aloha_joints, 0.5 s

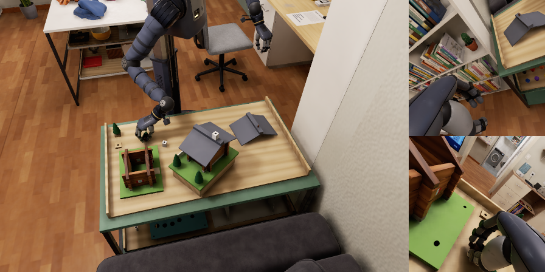R joints -39 13 30 109 -15 -98 118, 76 -543 45, -7 -16 -99, -75 -65 16, 11, tips 15 34 124, 24 60 125, 6 59 125, -10 41 59, -22 41 54. L joints 52 73 -79 130 42 -47 39, 419 220 217, 0 0 -100, -86 51 0, 24, tips 15 -27 124, 24 -66 125, 6 -66 125, -10 -40 66, -21 -39 60. Torso joints 793. Base. Camera 761 -1305 1144, -28 61 -74, 91 42 -1
[0.915, 1.270, -1.384, 2.267, 0.735, -0.813, 0.688, 0.25, 0.015, -0.027, 0.124, 0.024, -0.066, 0.125, 0.006, -0.066, 0.125, -0.010, -0.040, 0.066, -0.021, -0.039, 0.060, -0.672, 0.218, 0.523, 1.908, -0.263, -1.707, 2.056, 0.11, 0.015, 0.034, 0.124, 0.024, 0.060, 0.125, 0.006, 0.059, 0.125, -0.010, 0.041, 0.059, -0.022, 0.041, 0.054, 0.793, 0.000, 0.000, 0.000]

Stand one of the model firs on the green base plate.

[0.915, 1.269, -1.384, 2.267, 0.734, -0.814, 0.689, 0.25, 0.015, -0.027, 0.124, 0.024, -0.066, 0.125, 0.006, -0.066, 0.125, -0.010, -0.040, 0.066, -0.021, -0.039, 0.059, -0.665, 0.216, 0.519, 1.888, -0.267, -1.693, 2.060, 0.13, 0.015, 0.032, 0.124, 0.024, 0.061, 0.126, 0.006, 0.061, 0.125, -0.010, 0.042, 0.059, -0.021, 0.041, 0.054, 0.793, 0.000, 0.000, 0.000]
